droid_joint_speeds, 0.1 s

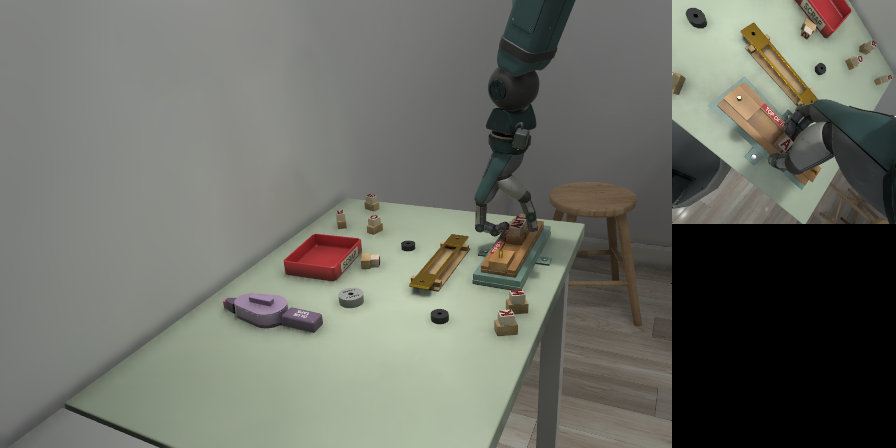R joints 37 33 125 19 -29, 350 -221 52, -55 4 -83, 82 -13 -55, 25, tips 15 31 124, 23 69 98, 5 73 104. Torso joints 652. Base. Camera 313 731 473, 33 -86 -39, -94 -32 -10

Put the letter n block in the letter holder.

[-0.15, -0.33, 0.09, 0.24, -0.02, 0.74, 0.000, 0.000, 0.000, 0.000, 0.000, 0.000, 0.000, 0.000, 0.000, 0.000, 0.000, 0.000, 0.00]
